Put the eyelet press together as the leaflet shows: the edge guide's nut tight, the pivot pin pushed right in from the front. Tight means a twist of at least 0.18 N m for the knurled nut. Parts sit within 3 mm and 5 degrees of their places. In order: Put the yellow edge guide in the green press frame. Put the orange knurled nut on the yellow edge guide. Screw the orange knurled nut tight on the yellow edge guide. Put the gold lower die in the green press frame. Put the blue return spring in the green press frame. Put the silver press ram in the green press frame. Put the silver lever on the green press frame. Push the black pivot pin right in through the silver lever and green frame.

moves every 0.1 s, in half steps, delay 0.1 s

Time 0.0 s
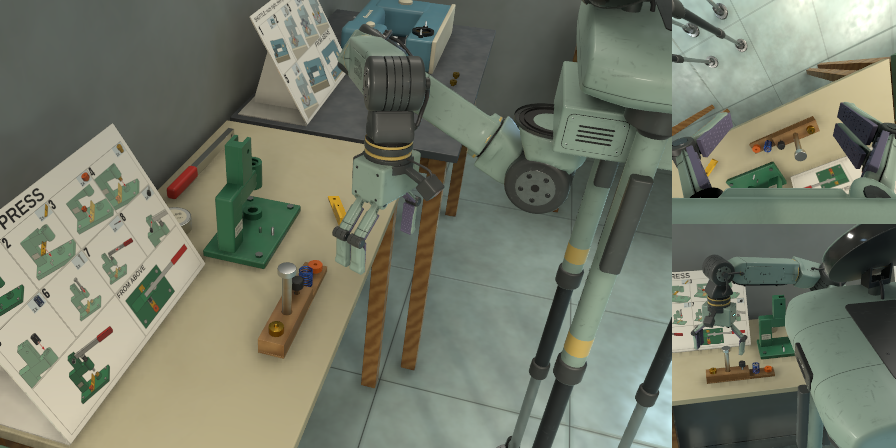C534 R524644449501600493434495425120e521609540

hold
R500494500
R500480500e500482500
R500464500e500464500
R500452500e500454500
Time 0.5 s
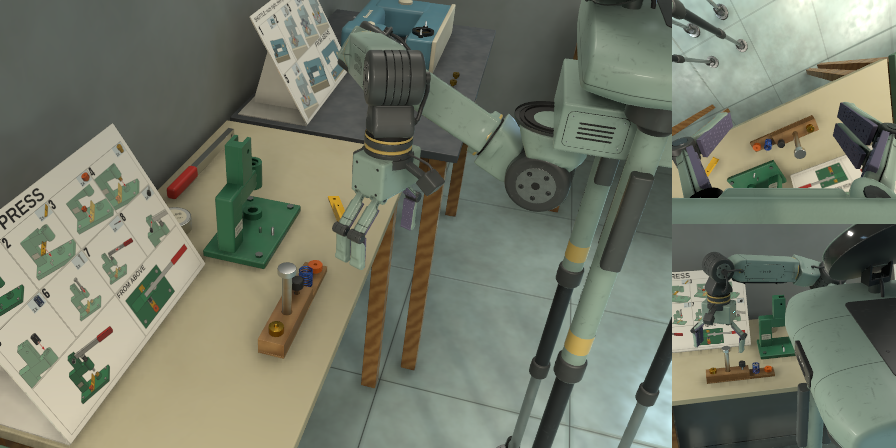C534 R524641449501600493434495425120e522607540

R500450500e502452498
R500454500e502456498
R500462500e500462500
R500478500e496470502
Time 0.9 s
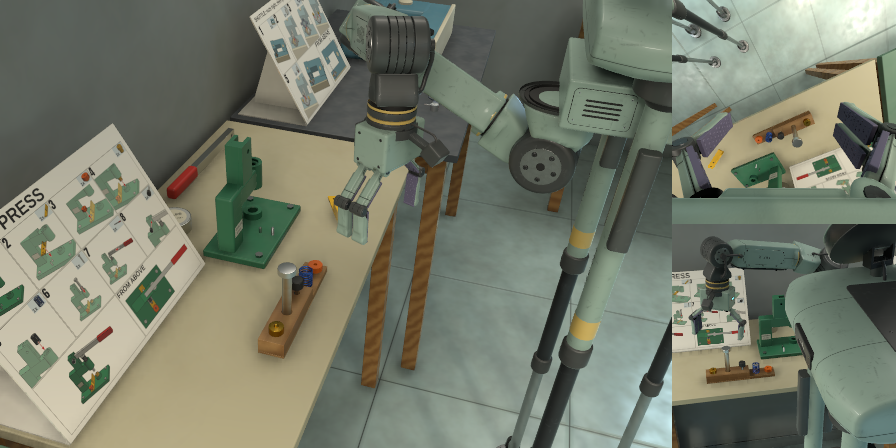C534 R524631449501600493434495425120e522597540

R500492500
hold
hold
hold
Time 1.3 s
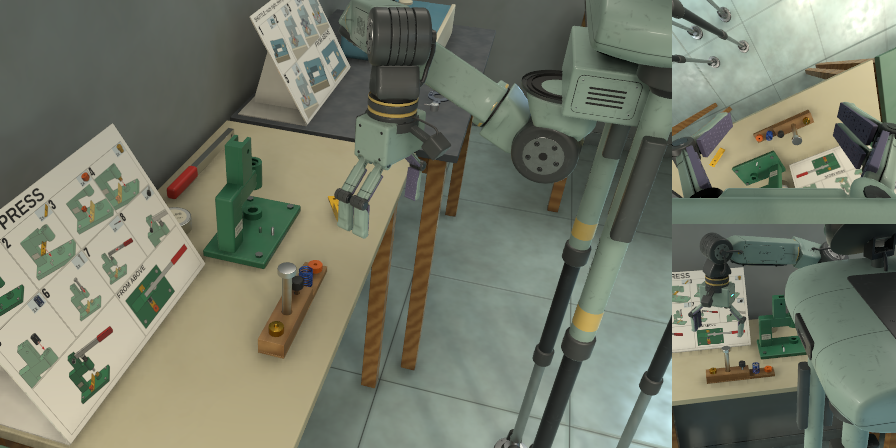C534 R524629449501600493434495425120e521593540

hold
B500499500
B500495500
B501488500
B502481500
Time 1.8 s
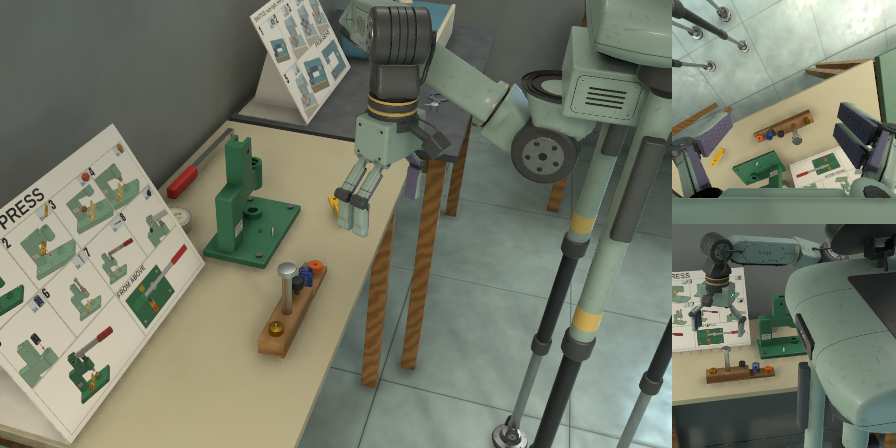C534 R524629449501600493434495425120e522593541

B502475500
B502471500
B503467500
B504463500
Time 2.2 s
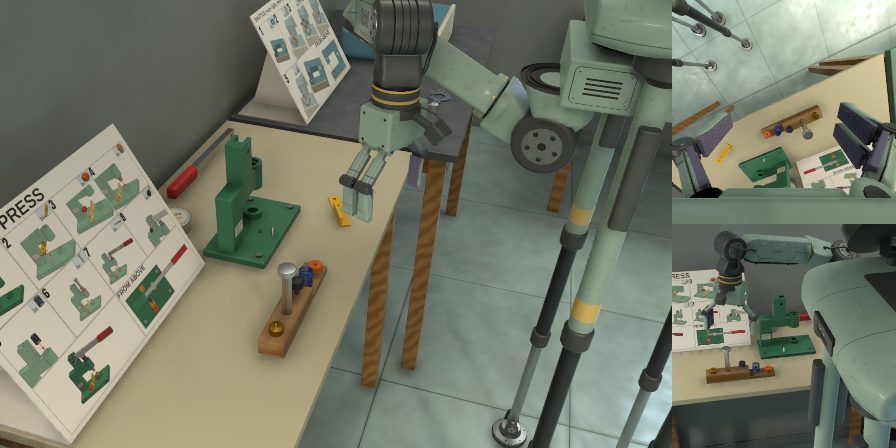C534 R526629459501600493434495425120e523593550

B504461500
B503459500
B503459500
B503460500
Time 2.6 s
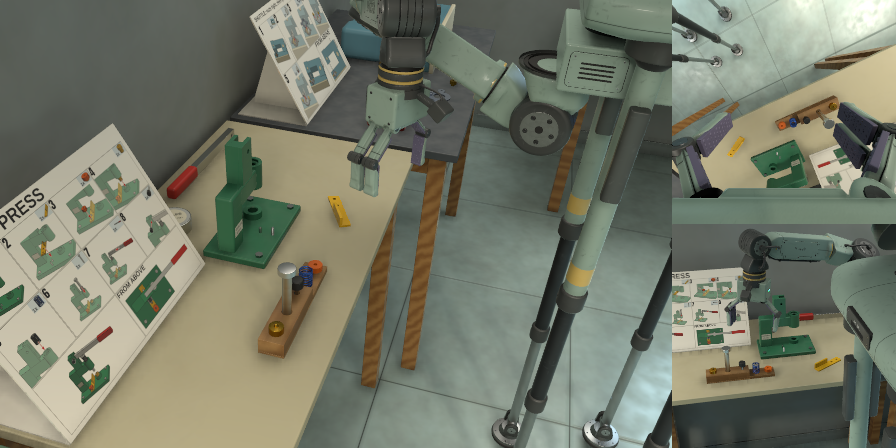C534 R529629476501600493434495425120e526593567

B503462500
B503466499
B503470499
B502475500
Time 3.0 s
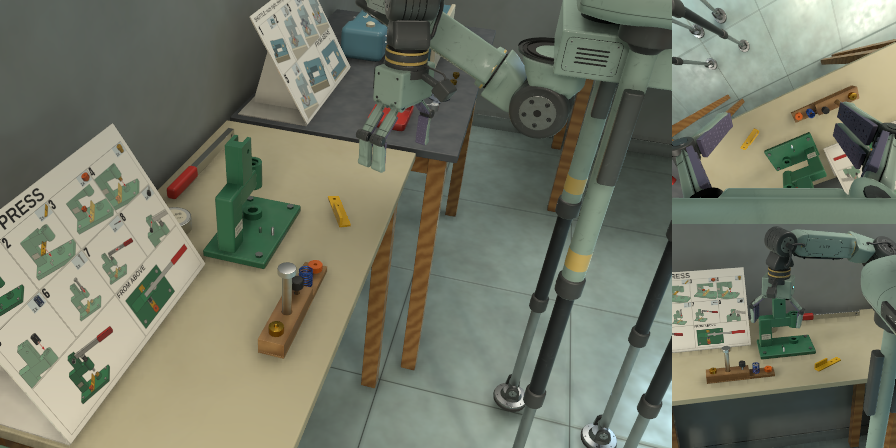C534 R532629493501600493434495425120e529593584

B502480500
B501485500
B501492500
hold
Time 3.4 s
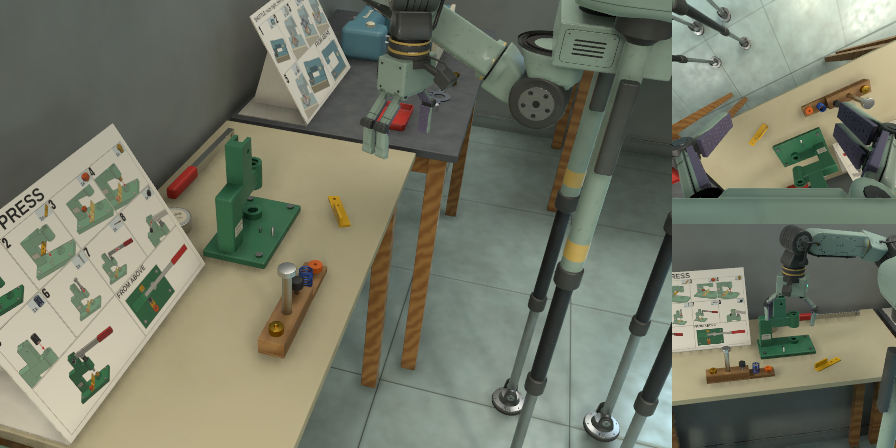C534 R533629502501600493434495425120e531593593

hold
hold
hold
hold
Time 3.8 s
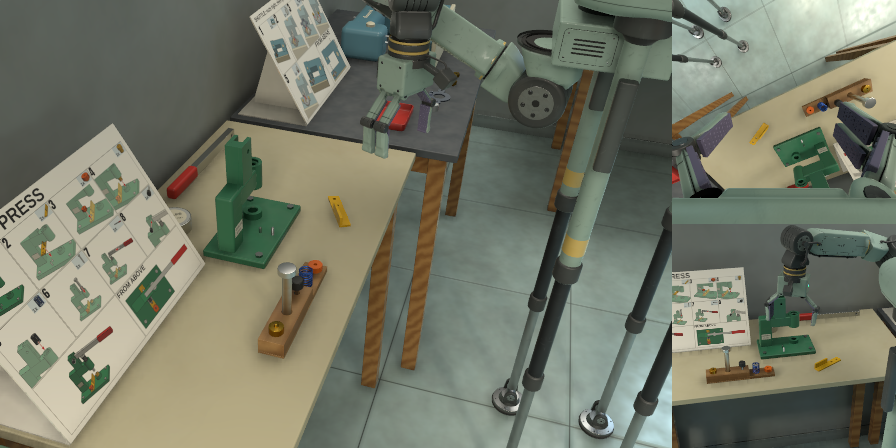C534 R533629502501600493434495425120e531593593

hold
R487530527492510492460
R474562555487520483460
R465576568483524479460
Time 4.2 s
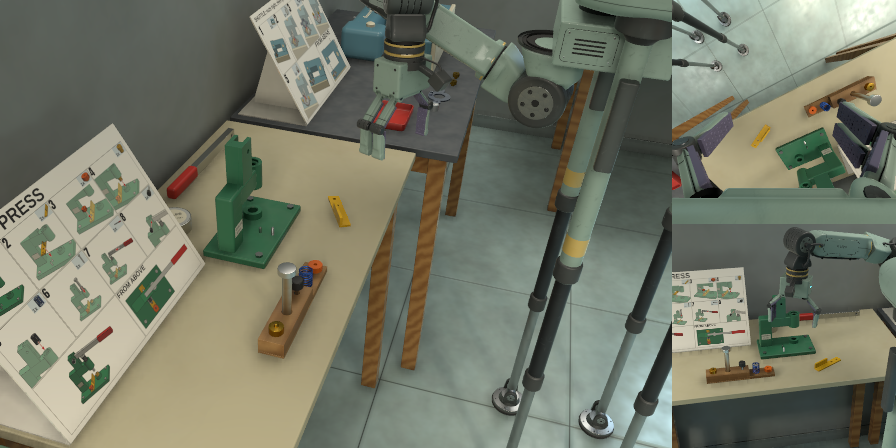C534 R532633506504599490430495428117e531596597

R467572565481522481460
R469570563481522483460
R467572565481522483460
R467572563481522485460
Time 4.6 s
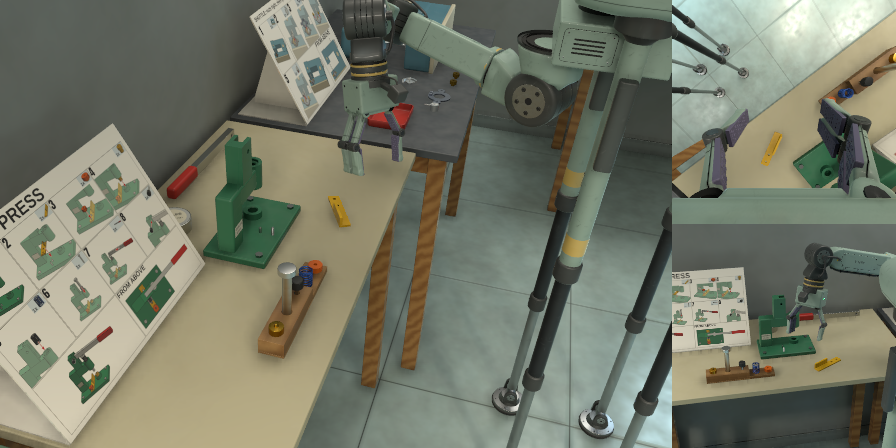C534 R524649520514595474419496442084e535615618

R469572563479524485460
R469570565479524485460
R467570565479522487500
R465572564478522489500
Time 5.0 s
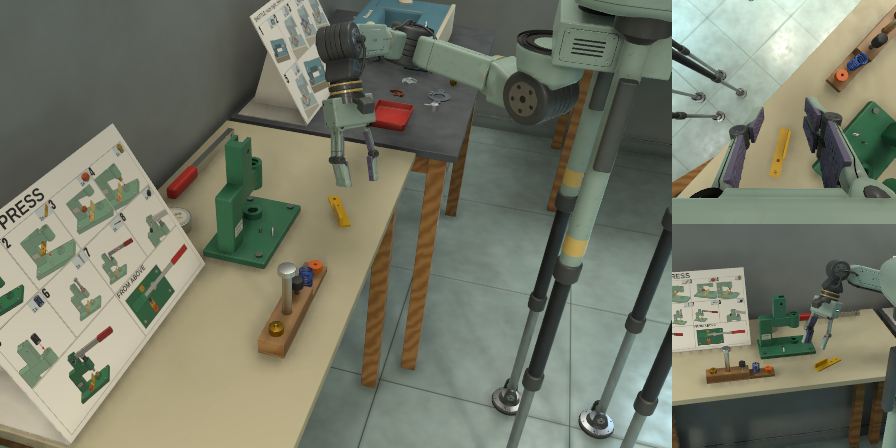C534 R518665534519588456409498458047e547635635

R467570563478522489500
R467570563478522491500
R469566559478520491500
R480540537488514495500
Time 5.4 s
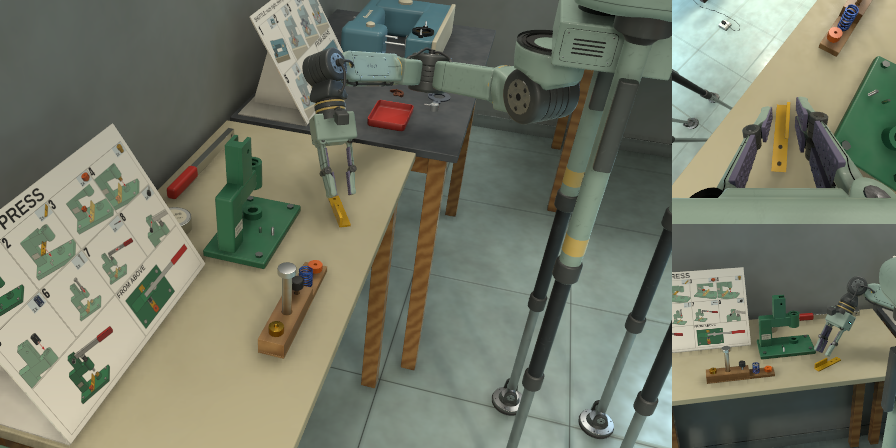C534 R510681548517577438404499473030e563655644

hold
hold
hold
R500502500500500500500
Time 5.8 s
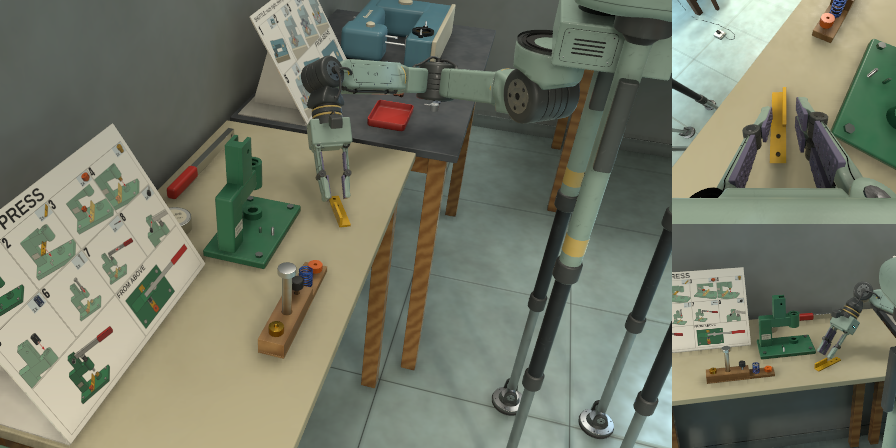C534 R509684551515574435403500477030e569661645

R500506500
R500508500
R500510500
R500512498
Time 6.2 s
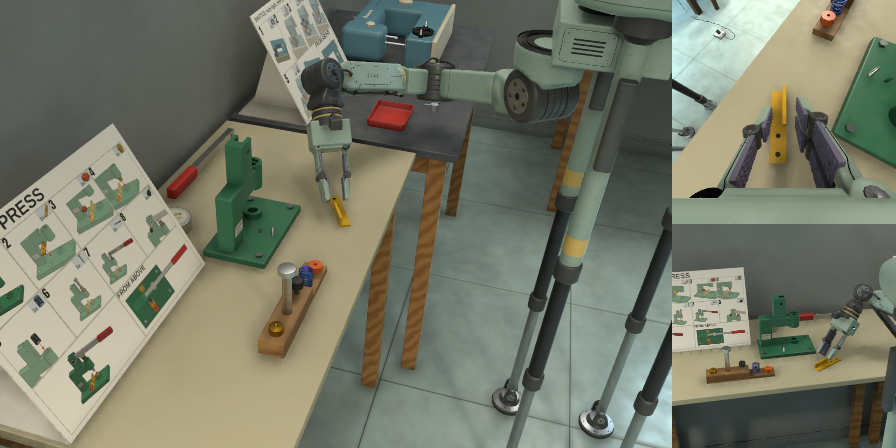C534 R509685551515574435403500478030e569661645

R502512498
R500512500
R500510500
R500512500
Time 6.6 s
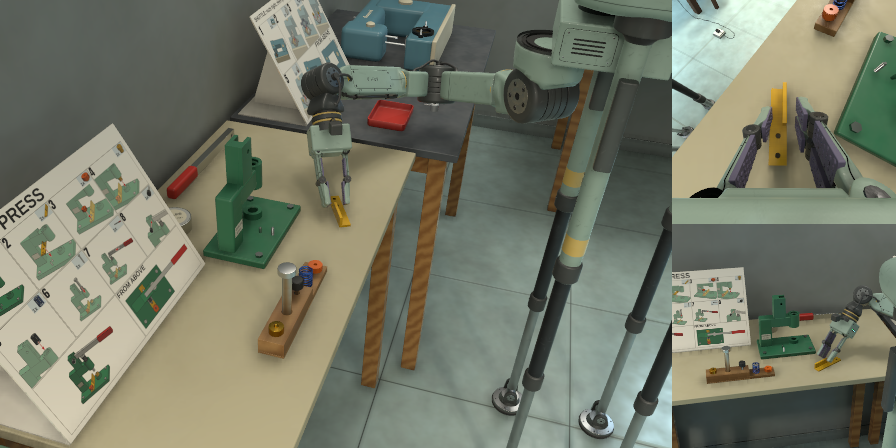C534 R509688551515574435403500477030e570663645

R500512500
R500510500
R500506500500498500500
hold
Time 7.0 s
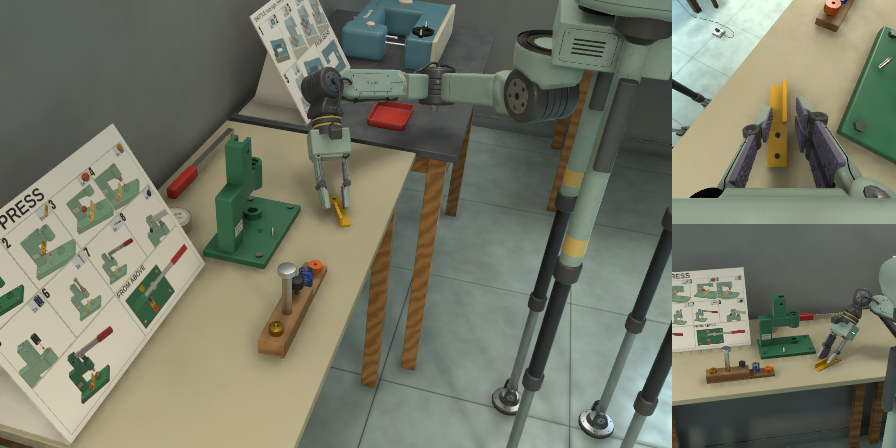C534 R509690551515574435403500477030e570664644

hold
R500502500500500500470
hold
hold
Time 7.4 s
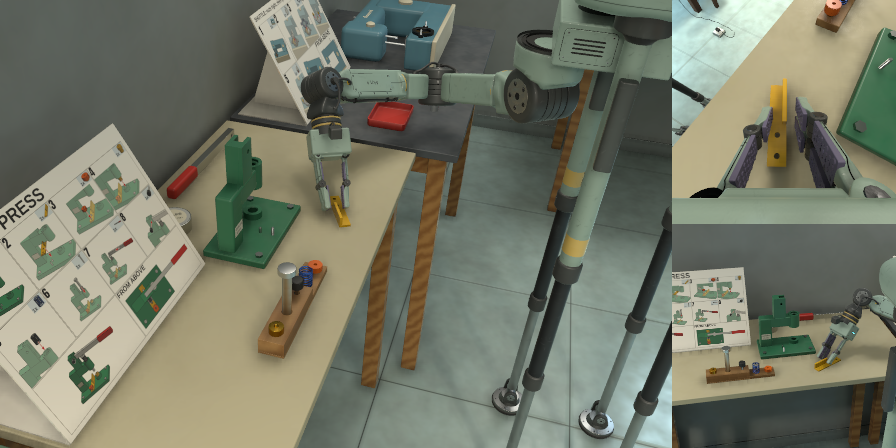C534 R509690551515574435403499477027e570664644

hold
hold
hold
hold
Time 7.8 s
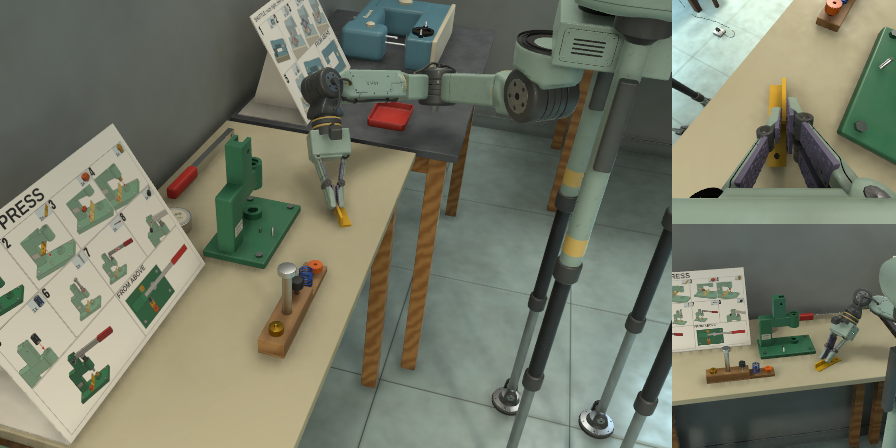C534 R509690551515574435403500477006e570664644

hold
hold
hold
R500488500
R500476500
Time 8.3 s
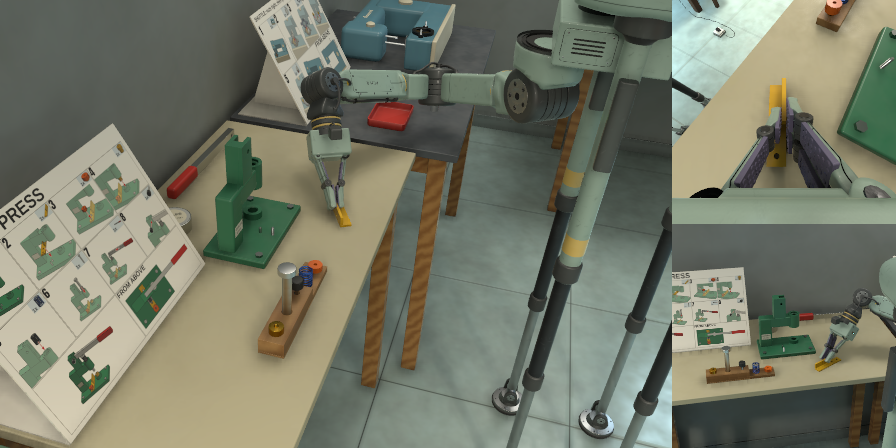C534 R509690551515574435403500477005e570664644

R500470500
R500472500
R500484500
hold
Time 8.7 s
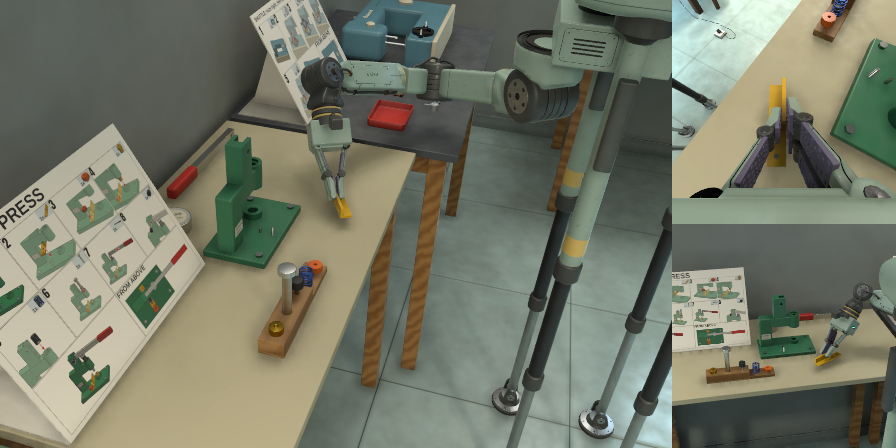C534 R509684551515574435403500477005e569661645

hold
hold
R494492494502516500500
R489486487504532500500
R487482485504536500500
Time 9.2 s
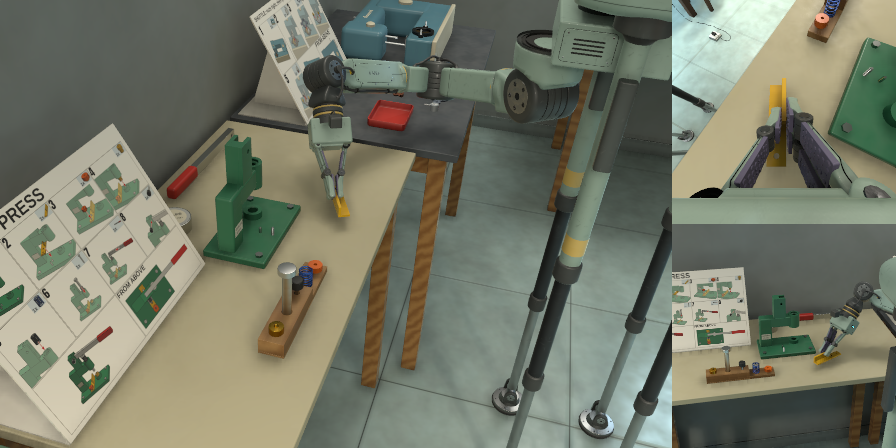C534 R508683550510575435401500484005e569660645

R487482483504538500500
R487482485504538500500
R487482485504536500500
R487482485504536498500
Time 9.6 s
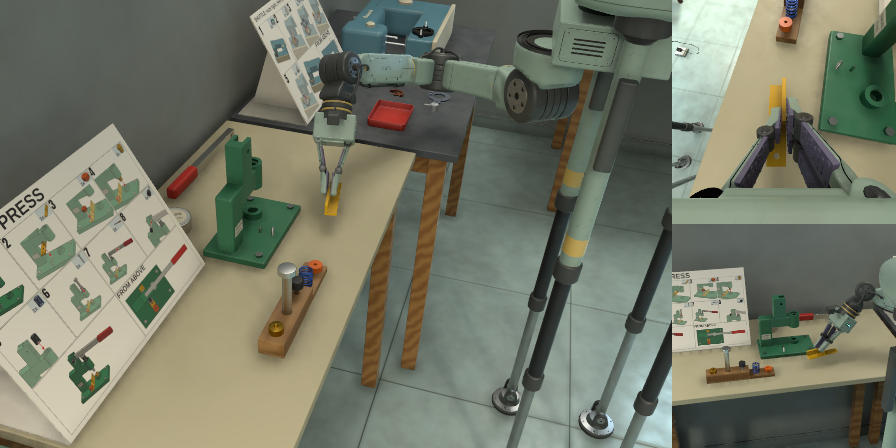C534 R505679547492577437401500512005e571656648

R487484485504536498500
R487484487504536500500
R487484485504538500500
R487488483504538498500
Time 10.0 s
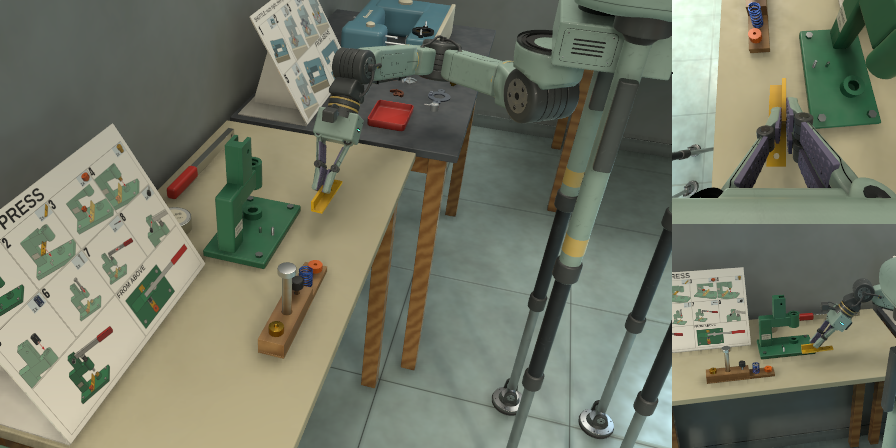C534 R502676544476580444408500539005e569649648

R485492483504536496500
R485494483504536496500
R485496481504538498500e461474478
R485498483504536498500
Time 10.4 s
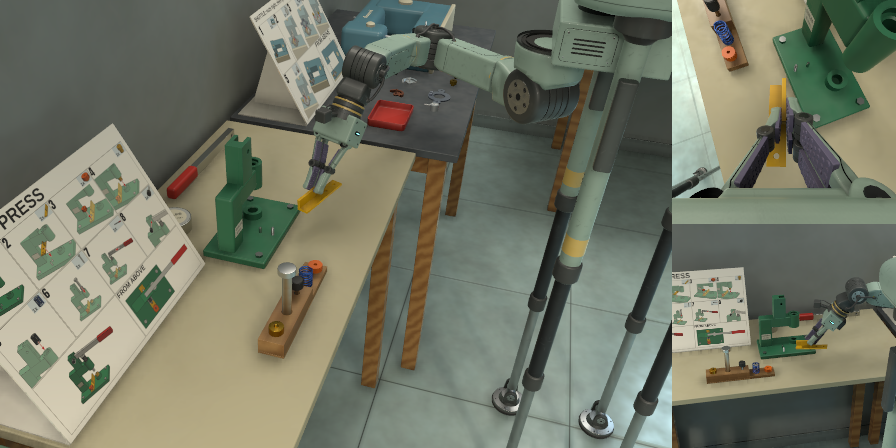C534 R499674540464582455422500563005e563640646

R483500481502536496500
R483500481502538496500
R483500481504538496500
R485500481504538496500
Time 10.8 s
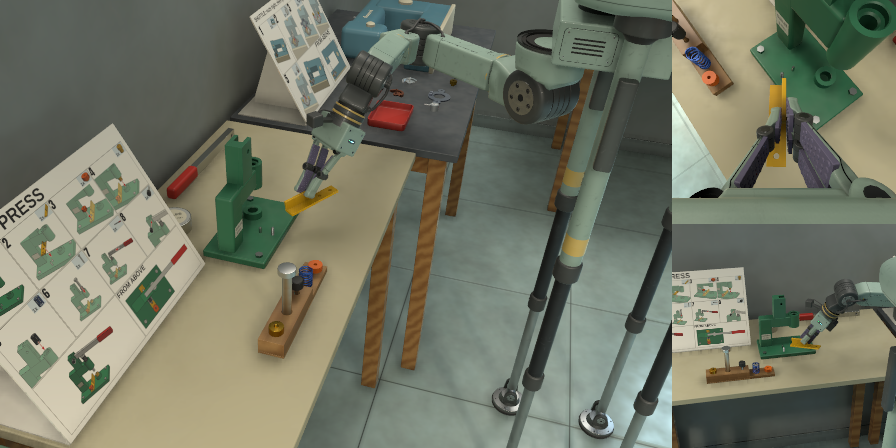C534 R495674536456584468442500582005e554636641

R485500481502538496500
R483500483502536496500
R485502481502536496500
R485502481502538496500
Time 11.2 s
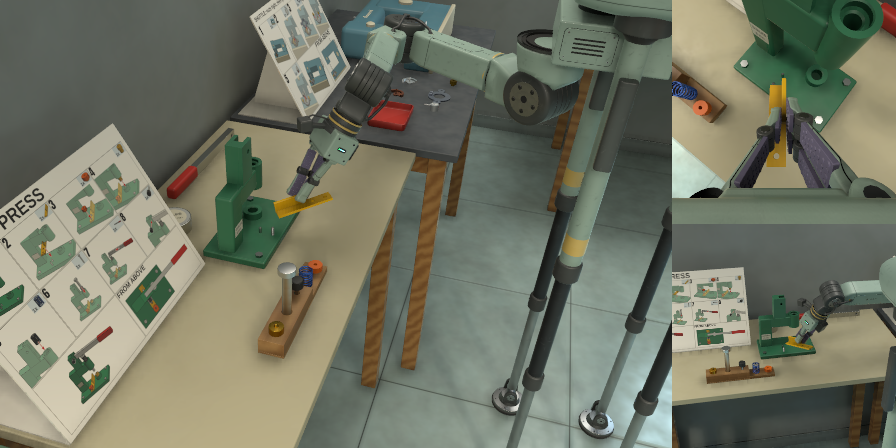C534 R491674532452586483467500594005e544631631

R485504481500536496500
R485506481500536496500
R485506481500538496500
R485504481500538494500
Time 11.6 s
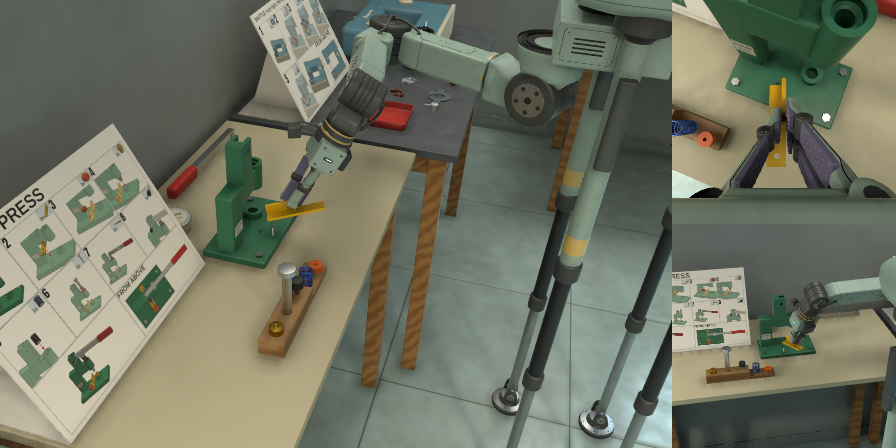C534 R488675528452588497494500600005e535628620

R485504481500536494500
R487506481500536496500
R483508485500534498500
R460514498503522512500
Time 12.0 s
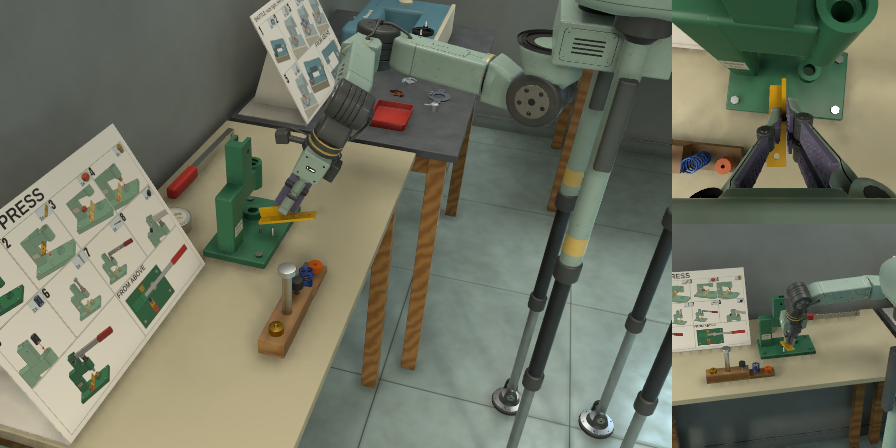C534 R485676524456590510522500598005e528627609

R441518511507508526500
R457512512505500522500
R484504505
hold
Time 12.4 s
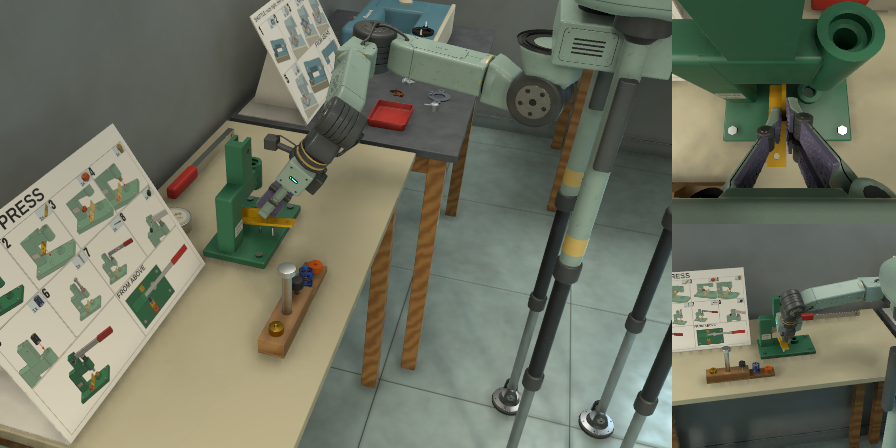C534 R476679526447583516528500596005e526626605

hold
R488502503502500508500
R474504507505500514500
R470506509505500516500
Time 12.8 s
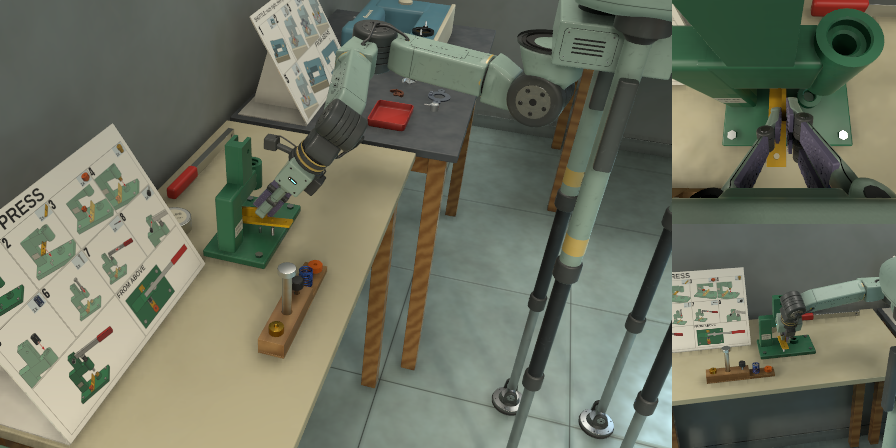C534 R474680526443581516528500596005e526626605

R472504507505500518500
R484502505
hold
hold
